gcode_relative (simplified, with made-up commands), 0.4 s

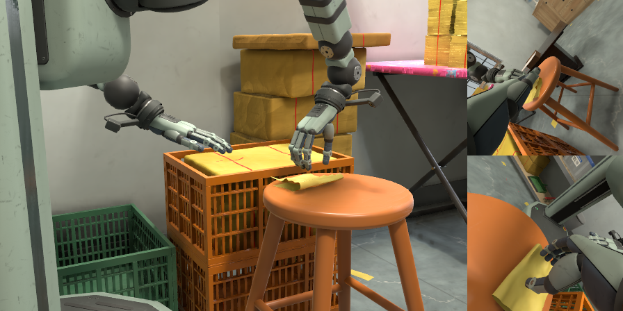R 432 -345 502, 0 0 -100, -86 51 0, 44, tips 13 11 105, 18 67 106, 3 67 105, -11 68 102. L 328 -109 500, 7 -23 -97, -10 97 -24, 25, tips 47 -87 62, 22 -121 81, 4 -129 86, -15 -122 81. Camera -587 -531 748, 92 33 -22, 33 -94 -2

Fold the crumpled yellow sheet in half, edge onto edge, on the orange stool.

T1 G91 G1 X-0.7 Y-1.1 Z-3.3 A0.0 B0.0 C-0.7 S44.0
